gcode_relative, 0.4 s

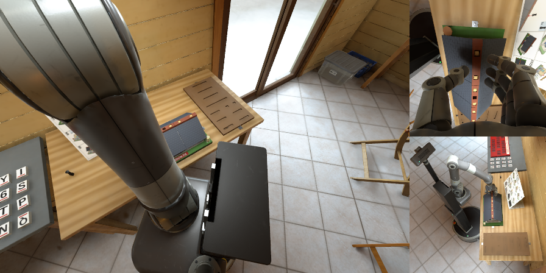R 320 -269 188, 5 -5 -100, 68 -73 8, 36, tips 0 -31 176, 30 28 178, 0 29 178, -30 28 178. Base. Head -80 57. Camera -48 87 811, 9 -54 -83, -99 -17 0

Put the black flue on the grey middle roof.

G91 G1 X67.5 Y32.4 Z11.9 A-0.7 B-0.2 C-2.9 S58.1
M100 (thumb) 0.0 -9.1 0.0
M100 (index) 0.0 8.8 0.0
M100 (middle) 0.0 9.0 0.0
M100 (ring) 0.0 8.4 0.0
